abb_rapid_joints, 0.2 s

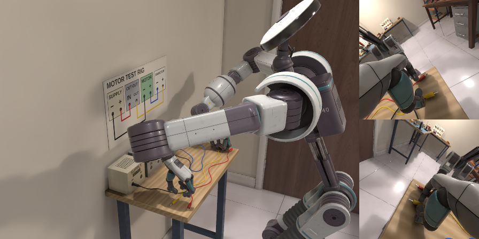R joints 112 53 -122 111 -72 80 52, 460 -275 -3, 0 -1 -100, -100 2 0, 0, tips 24 45 132, 28 71 133, 9 56 80. L joints 114 54 -119 118 -71 82 58, 437 248 41, 0 0 -100, 100 1 0, 12, tips 24 -36 133, 26 -81 135, 9 -54 93. Torso joints 463. Base. Camera -127 1365 931, 42 -82 -40, -89 -45 0
T_ROB_R: MoveAbsJ [111.9,52.8,-121.7,111.4,-72.5,79.8,52.4], vmax, fine, tool0;
T_ROB_R: g_MoveTo 0.0;
T_ROB_R: Set_thumb [24.2,45.2,132.2];
T_ROB_R: Set_index [27.5,71.2,133.4];
T_ROB_R: Set_middle [8.6,55.5,79.6];
T_ROB_L: MoveAbsJ [113.7,53.8,-118.9,117.7,-70.9,81.6,58.0], vmax, fine, tool0;
T_ROB_L: g_MoveTo 11.6;
T_ROB_L: Set_thumb [23.7,-35.6,133.3];
T_ROB_L: Set_index [25.8,-81.1,135.3];
T_ROB_L: Set_middle [8.6,-54.1,92.8];
Set_torso [463.3];
Set_base [0.0,0.0,0.0];

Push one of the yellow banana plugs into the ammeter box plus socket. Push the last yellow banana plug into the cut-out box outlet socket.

T_ROB_R: MoveAbsJ [111.7,52.7,-121.7,111.1,-72.6,79.5,52.0], vmax, fine, tool0;
T_ROB_R: Set_thumb [25.2,51.4,129.1];
T_ROB_R: Set_index [28.4,65.5,131.6];
T_ROB_R: Set_middle [8.6,55.5,79.4];
T_ROB_L: MoveAbsJ [113.2,52.6,-118.9,116.3,-71.6,82.3,55.9], vmax, fine, tool0;
T_ROB_L: g_MoveTo 9.8;
T_ROB_L: Set_thumb [23.7,-36.0,133.3];
T_ROB_L: Set_index [26.3,-79.1,134.8];
T_ROB_L: Set_middle [9.0,-54.2,92.6];
Set_base [0.1,0.0,0.0];
